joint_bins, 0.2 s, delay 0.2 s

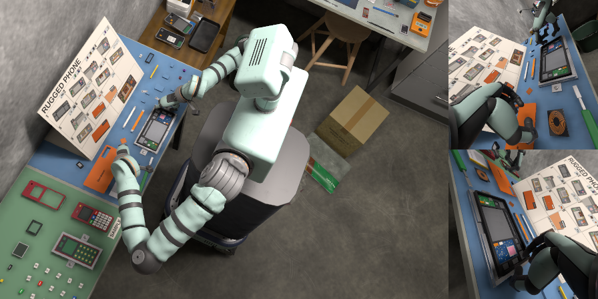R joints 21 34 -57 125 32 -91 71, 336 -66 827, 4 -3 -100, 89 46 2, 11, tips 15 23 90, 14 56 91, 5 37 62. L joints 24 65 -45 123 -141 55 173, 374 195 863, -1 0 -100, -65 76 0, 14, tips 14 -21 91, 14 -58 92, 5 -36 62. Torso joints 295. Base. Camera 80 625 2297, -1 -40 -92, -91 -38 17

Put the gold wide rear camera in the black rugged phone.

151 164 108 122 172 191 44 33 128 128 128 128 128 128 128 128 128 128 128 128 128 128 128 128 43 128 128 128 128 128 128 128 128 128 128 128 128 128
